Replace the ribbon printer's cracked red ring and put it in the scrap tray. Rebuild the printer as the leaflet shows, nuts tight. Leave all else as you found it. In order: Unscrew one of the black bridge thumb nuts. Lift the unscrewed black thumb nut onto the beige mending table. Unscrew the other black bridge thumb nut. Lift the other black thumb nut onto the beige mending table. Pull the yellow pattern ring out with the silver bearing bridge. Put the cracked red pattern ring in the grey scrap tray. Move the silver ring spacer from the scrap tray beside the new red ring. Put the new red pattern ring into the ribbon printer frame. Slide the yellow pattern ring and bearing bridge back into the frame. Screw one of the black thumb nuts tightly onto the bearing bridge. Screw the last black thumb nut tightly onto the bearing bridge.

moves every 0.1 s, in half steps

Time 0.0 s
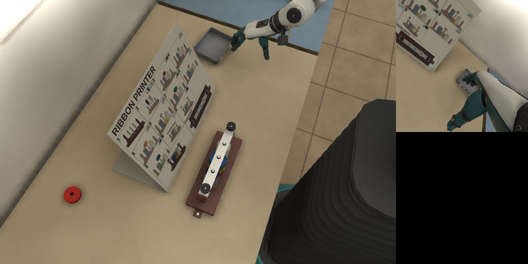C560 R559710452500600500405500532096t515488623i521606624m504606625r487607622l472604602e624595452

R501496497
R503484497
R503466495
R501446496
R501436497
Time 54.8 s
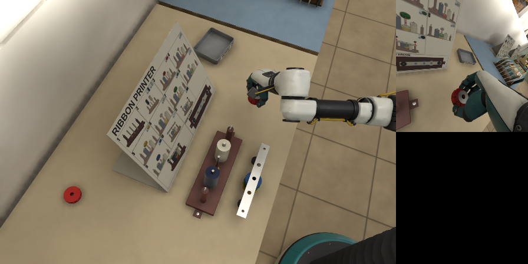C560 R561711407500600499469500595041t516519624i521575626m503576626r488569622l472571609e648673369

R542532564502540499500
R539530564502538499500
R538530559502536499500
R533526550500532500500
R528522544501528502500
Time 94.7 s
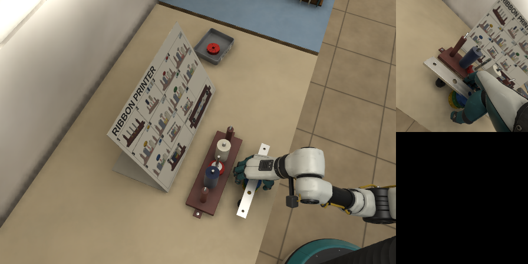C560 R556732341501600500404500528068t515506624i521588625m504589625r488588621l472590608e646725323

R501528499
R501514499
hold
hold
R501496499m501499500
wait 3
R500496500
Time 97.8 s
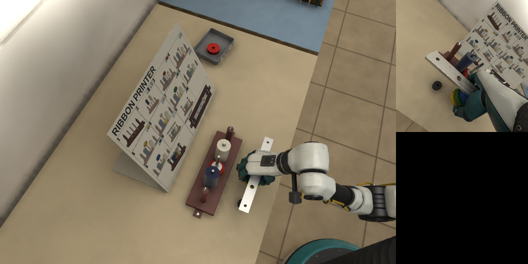C560 R556724342500600500404500528042t515519624i521576625m504575625r488569621l473571609e643723324

R500418497
R497418500
R483426506
R468436514
R450458521
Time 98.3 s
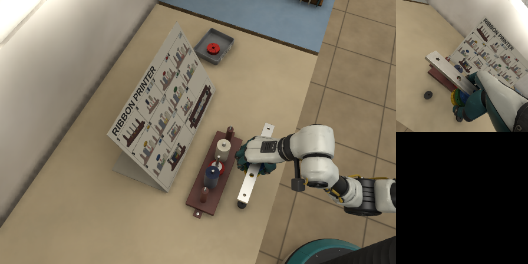C560 R552708343500600500404500528042t515519624i521576625m504575625r488569621l473571609e630716326

R437476526
R431490529
R433494527
R441496524
R450496521
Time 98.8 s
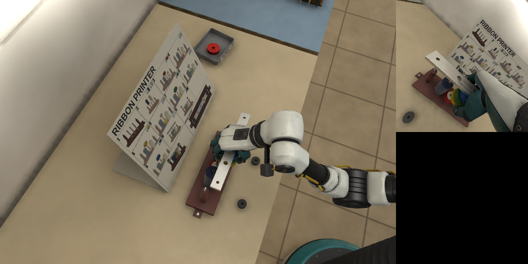C560 R534706351501600500404501528042t515519624i521576625m504575625r488569621l473571609e619706329

R459496517
R471496511
R485496505
hold
hold
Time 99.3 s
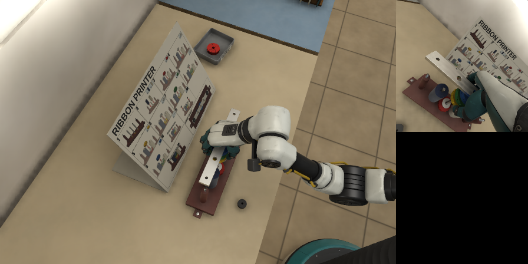C560 R529706353501600500404500528042t515519624i521576625m504575625r488569621l473571609e615702329

hold
hold
hold
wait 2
R504502496503500500500
R503508494506498500500
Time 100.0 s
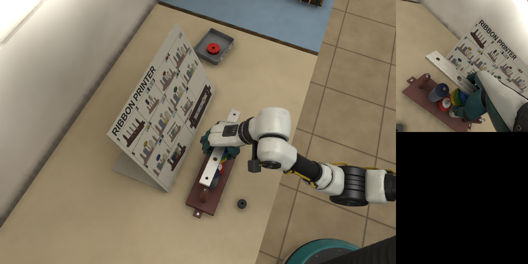C560 R529707353500600501404500528042t515519624i521576625m504575625r488569621l473571609e615702329

R501518496
R501520499
R503524500
R501528499
R501526499
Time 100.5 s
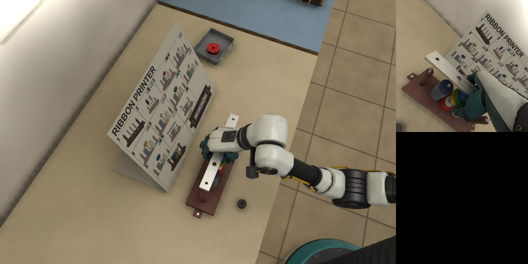C560 R529713353501600503404500527042t515518624i521576625m504575625r488569621l473571609e618705328

R503524497
R503520497
R503518497
R501510499
Rt501528493i500484497
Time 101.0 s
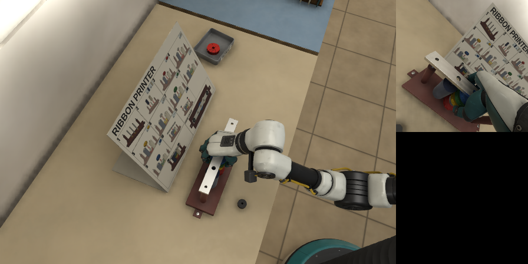C560 R529719353500600503404500527042t515518624i521576625m504575625r488569621l473571609e620708328

hold
hold
R501498499
R501500499
R503504497
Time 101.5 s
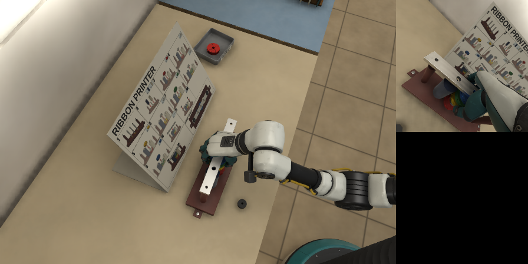C560 R529720353501600503404500527042t514518624i521576625m504575625r488569621l473571609e620708328

R503504497
R500502497
hold
R501496499
hold
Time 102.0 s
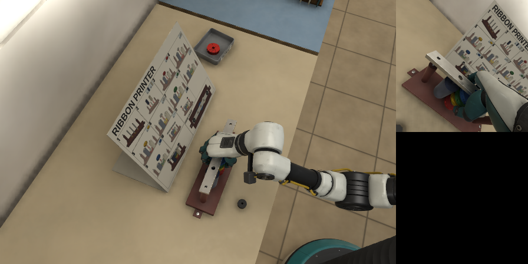C560 R529721353500600503404500527042t514518624i521576625m504575625r488569621l473571609e621708327

hold
R503492497
R503490497
R501488499
R501488499t503528492
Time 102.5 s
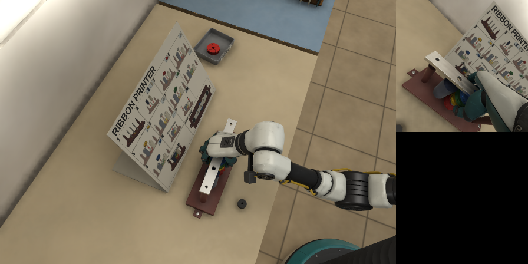C560 R529720353501600503404500527042t514518624i521576625m504575625r488569621l473571609e621708328

hold
hold
hold
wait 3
R501492496
R501490496500502500500
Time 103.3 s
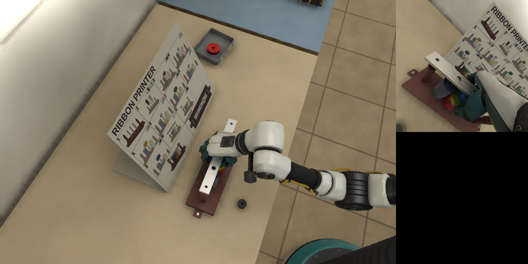C560 R529720353501600503404500527042t514519624i521576625m504575625r488569621l473571609e620708328

hold
R501492499
hold
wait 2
R501496499t504528492i499483496
R501498499500502500500
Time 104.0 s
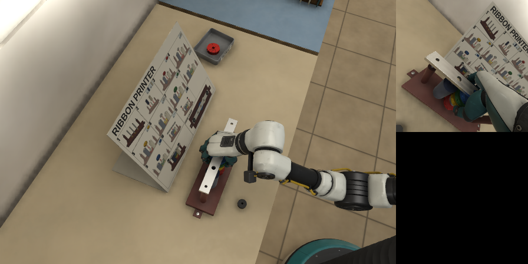C560 R529720353501600503404500528042t515519624i521576625m504575625r488569621l473571609e620708327

R501502499
R501504496
R501504496
hold
hold
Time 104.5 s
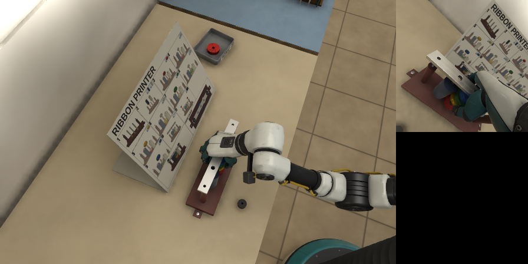C560 R529721353501600502404500529042t515518624i521576625m504575625r488569621l473571609e621708327

hold
hold
R501504499
R501510499
R501514499
R501512499t502528493i499483497
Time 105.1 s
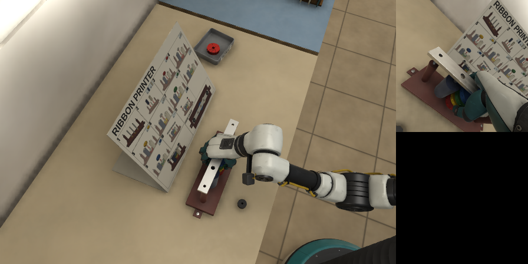C560 R529724353501600502404500529042t515518624i521576625m504575625r488569621l473571609e621709327

R503512497
R501510496
R501506499
R501500499
hold
hold
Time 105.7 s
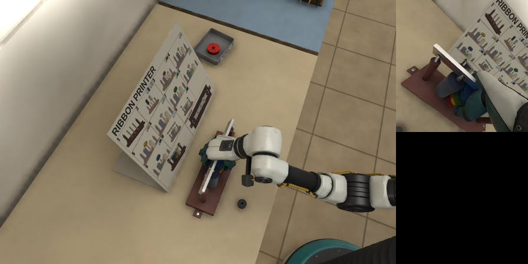C560 R529726353501600502404500529042t515518624i520576626m503575625r488569621l473571609e622710327

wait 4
Rt501528492
R503498497501500501500
R503496497502500504500
R503496497503500508500
R503494497503500508500
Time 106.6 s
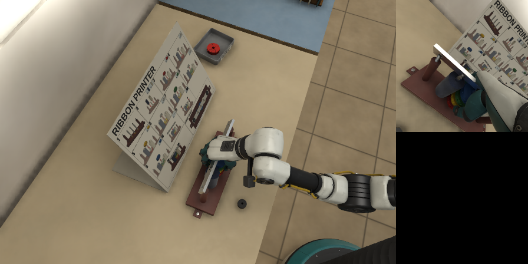C560 R529726353498600503404497529042t514518624i520576626m503575625r488569621l473571609e623711327

R503492497504500507500
R501490499503500506500
R501488499
R501486499
hold
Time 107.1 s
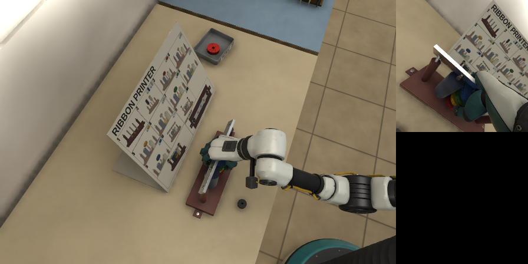C560 R529725353495600505405494529042t514519624i520576626m503575625r488569621l473571609e625712327

hold
R501492499
hold
hold
hold
R500490497499500499500
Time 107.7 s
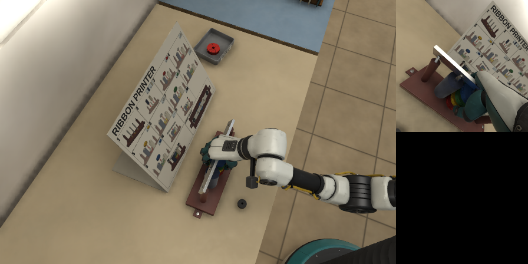C560 R529724353495600505405494529042t514519624i520576626m503575625r488569621l473571609e625712327

R500488497498500496500
R500488497498500493500
R500488497497500492500
R499488499497500492500
R500490500497500494500
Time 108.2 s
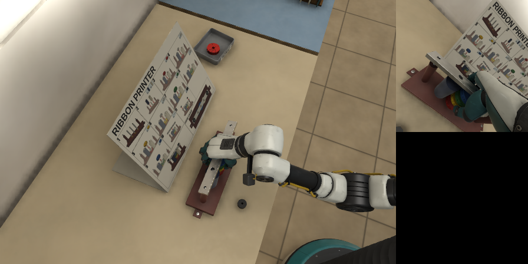C560 R529723353501600502404500529042t514518624i520576626m503575625r488569621l473571609e621709327

R501492499498500496500
hold
hold
hold
hold
R501500499501500501500
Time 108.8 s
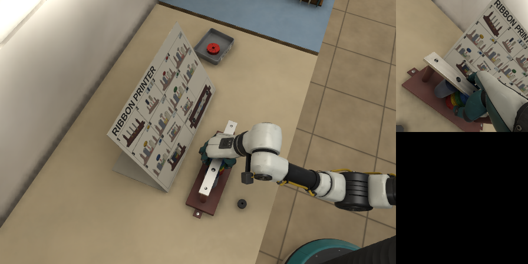C560 R529723353502600502404502529042t514518624i520576626m503575625r488569621l473571609e620708327

R501508499
R503512497500500503500
R501512499500500503500
R501504499
hold
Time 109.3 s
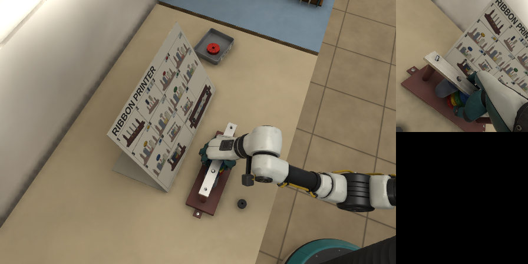C560 R529726353500600502404500529042t514518624i520576626m503575625r488569621l473571609e622710327

hold
R501500499t501514498i500491499m501495499
Rt501500500i500500501m500499500
Rt500498500i500502500m500502500r500502500l500502500
R503496497t500497500i500504500m500504500r500505500l500505500
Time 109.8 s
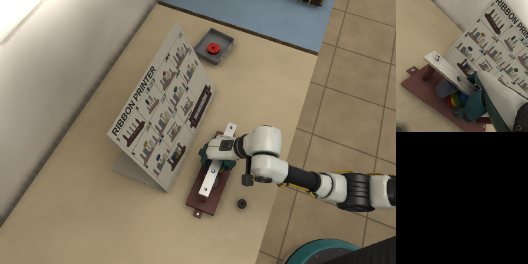C560 R529726353500600502404500529047t514515624i520578626m503577625r488570622l473572609e622710327

R503478497t500491500i500510499m500510500r500515500l500515500
R503454497t501489500i500511499m500511500r500515500l500515500
R501428499t501493500i500505500m500506500
R503416497t501499500
R508412491500494500500l500501500
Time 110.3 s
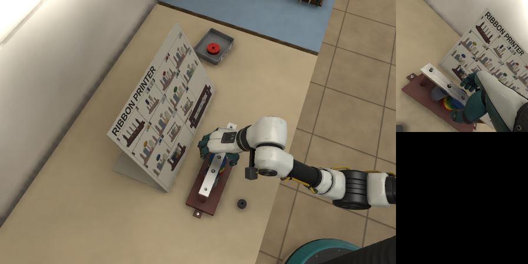C560 R529712353500600502404500529065t515507624i521587626m503587625r488586622l472588609e618706328

R518418484500488500500
R530444471500478500500
R541476462500468500500
R547496456499464499500
R550500453499462499500
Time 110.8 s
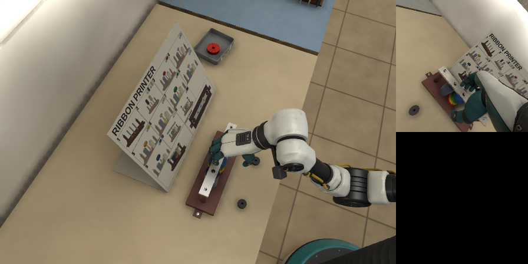C560 R538703345500600502400500506064t515507624i521586626m503586625r488586622l472589609e619706329

R550506451497462500500
R548518446497464500500
R541544445497470500500
R531568444499478499500
R519578454499488499500
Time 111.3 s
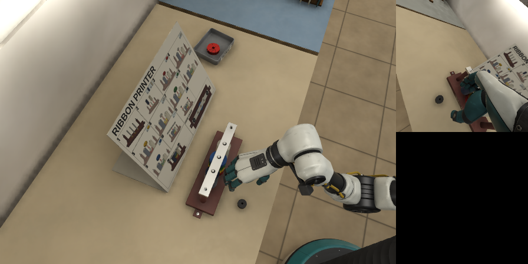C560 R547714332500600501402500480064t515507624i521586626m503586625r488586622l472589609e629715328

R508574463
R505558474
R504542482
R501520490
R501508496
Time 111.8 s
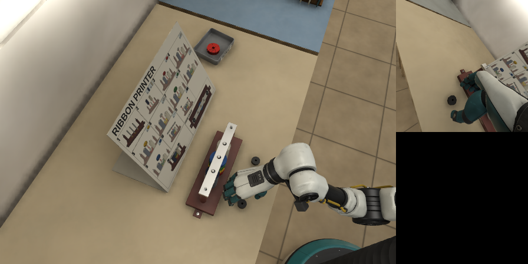C560 R548726327500600500402500479064t515507624i521586626m503586625r488586622l472589609e636721321

hold
hold
hold
R504512496t500506500i500497500m501494500r500494500l500496500
R506530494t500512500i500491500m501488500r500488500l500490500
R506538494i501490500m500489500l500490500
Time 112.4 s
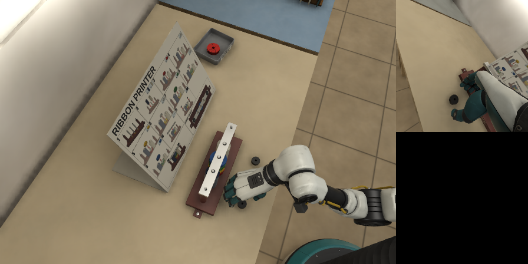C560 R548728327500600500402500479058t515510624i520584626m504583626r488583622l473585610e638722320

R501532496t500504500i501495500m500494500r500495500l500497499
R501528499t500503500i500495500m500498500r500498500l500497500
R501522499i500497499m500498499l500498500
R501510499t500512498i500492498m500496499
Rt500504499i500497499m500498499
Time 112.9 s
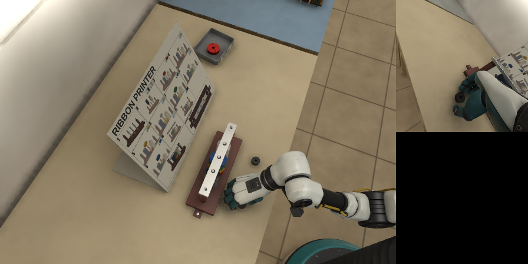C560 R548736327500600500402500479036t515522624i521572625m504573625r488574622l472577609e641723319

Rt500498500i500501500m500501500
Ri500503501m500502501
hold
Rt500503500i500496500m500496500r500495500l500496500
Rm500495500
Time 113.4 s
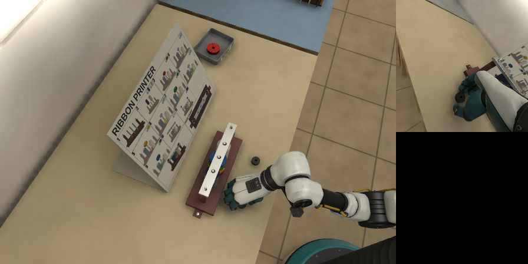C560 R548737327500600500402500479037t515521624i521572625m504573625r488573622l472576609e641723319

Rt500504500i500495500m500495500r500495500l500496500
Rt500503500i500496500m500495500r500495500l500495500
Rt500503500i500496500m500495500r500495500l500495500
Rt500503500i500496500m500495500r500495500l500495500
Rt500503500i500496500m500495500r500495500l500494500
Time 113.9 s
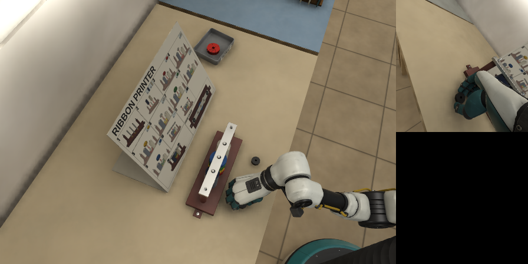C560 R548737327500600500402500479024t515526624i521565625m504564625r488565622l472568609e641723319

Rt500503500i500496500m500495500r500495500l500494500
Rt500499500i500495500m500500499r500495500l500494500
Rt500505499i500498499m500498499
Rt501514496i499496498m500497498
Rt501520494i499493497m500495498
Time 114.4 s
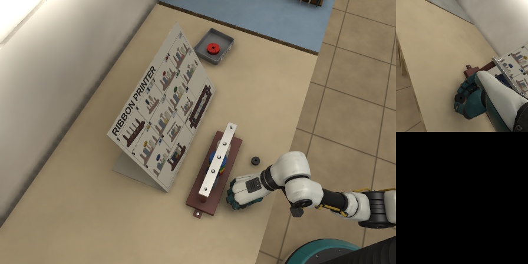C560 R548736327500600500402500479020t516527624i521563625m504563625r488558622l472560609e641723319

R503486497t501514496i500494498
R503466497i500492498m500494498r500499500l500499500
R501442499t500512497
R501420499
R501406499
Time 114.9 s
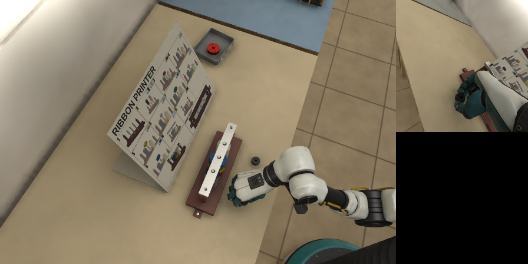C560 R549727327500600500402500479019t516528624i521563625m503563625r488557622l472559609e637721320

R500396497
R486398498500498500500
R463410501500496500500
R435436504499494499500
R412468505499494499500
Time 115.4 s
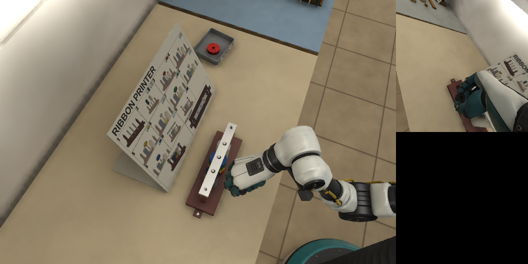C560 R541705327500600500403500477019t516528624i521563625m503563625r488557622l472559609e621710321

R405490504500492500500t500514497m501494498
R411500504501492501500t501516495i499491497m501493497
R429500505t501518495i499490497m501492497
R451500503501498501500t501519494
R470498499500498503500
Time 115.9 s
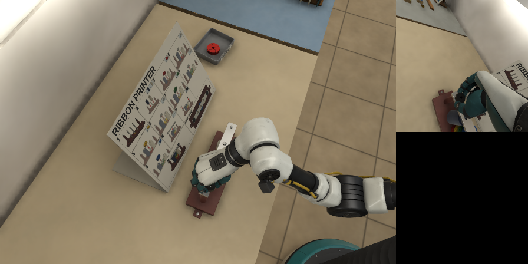C560 R521704329501600500404501472019t515529624i521563625m504563625r488557622l472559609e608697320

R486498498
R496498499
R501498499501500501500
hold
hold
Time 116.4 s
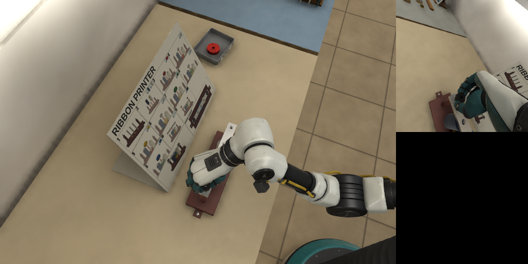C560 R519705329500600500404500471019t515529624i521563625m504563626r488557622l472559609e608695320

hold
R503498497
R503500497
R503502497
R501506499
R501508499
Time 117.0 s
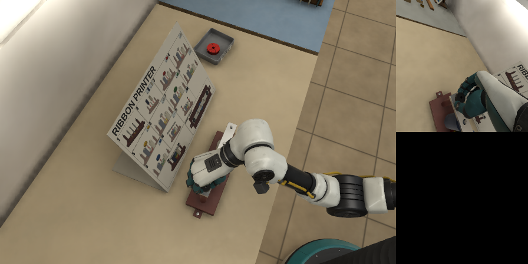C560 R519706329500600500404500471019t515529624i521563625m504563626r488557622l472559609e608696320

R503508497
R503504497
R503502497
hold
hold
